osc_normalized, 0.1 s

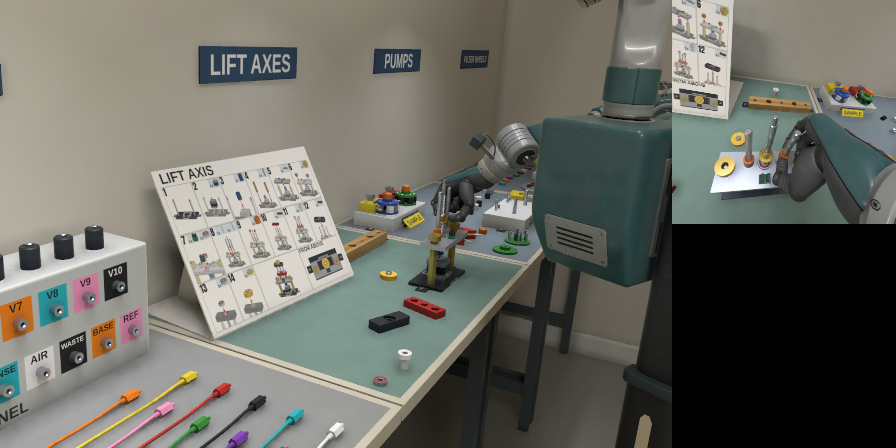R 485 -91 123, -3 37 -93, 100 3 -3, 4, tips 18 33 107, 18 59 108, 7 45 64, -10 42 57, -22 41 52. Base. Camera -512 930 504, 78 -57 -27, -58 -81 5

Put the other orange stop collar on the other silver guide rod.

[0.002, -0.001, -0.022, 0.000, 0.000, 0.000, 0.99, 0.000, 0.000, 0.000, 0.000, 0.000, 0.000, 0.000, 0.000, 0.000, 0.000, 0.000, 0.000, 0.000, 0.000, 0.000, 0.000, 0.000, 0.000]
